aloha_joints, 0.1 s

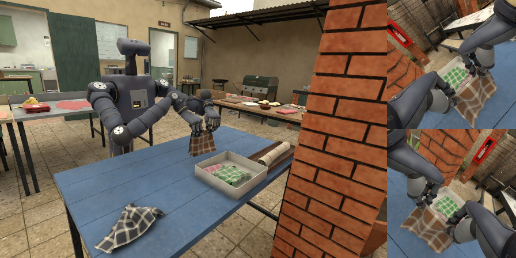R joints 62 14 -58 109 28 -96 64, 543 35 175, 11 15 -98, 99 11 13, 0, tips 15 37 124, 22 50 126, 4 54 124, -11 45 119, -27 49 109. L joints 52 40 -39 113 55 -79 30, 555 130 175, 5 -17 -98, -91 41 -12, 0, tips 16 -36 125, 21 -51 126, 6 -50 126, -11 -44 119, -28 -49 109. Torso joints 649. Base. Camera 1102 -746 529, -57 76 -32, 79 61 4
[0.899, 0.699, -0.685, 1.975, 0.953, -1.373, 0.518, 0.00, 0.016, -0.036, 0.125, 0.021, -0.051, 0.126, 0.006, -0.050, 0.126, -0.011, -0.044, 0.119, -0.028, -0.049, 0.109, 1.075, 0.238, -1.018, 1.897, 0.485, -1.677, 1.115, 0.00, 0.015, 0.037, 0.124, 0.022, 0.050, 0.126, 0.004, 0.054, 0.124, -0.011, 0.045, 0.119, -0.027, 0.049, 0.109, 0.649, 0.000, 0.000, 0.000]

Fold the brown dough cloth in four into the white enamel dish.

[0.930, 0.692, -0.675, 1.974, 0.973, -1.406, 0.521, 0.00, 0.021, -0.078, 0.102, 0.019, -0.027, 0.114, 0.005, -0.038, 0.119, -0.011, -0.044, 0.119, -0.028, -0.050, 0.109, 1.099, 0.228, -0.998, 1.896, 0.506, -1.704, 1.108, 0.00, 0.021, 0.076, 0.102, 0.018, 0.025, 0.113, 0.004, 0.047, 0.120, -0.011, 0.044, 0.119, -0.028, 0.049, 0.109, 0.635, 0.000, 0.000, 0.000]
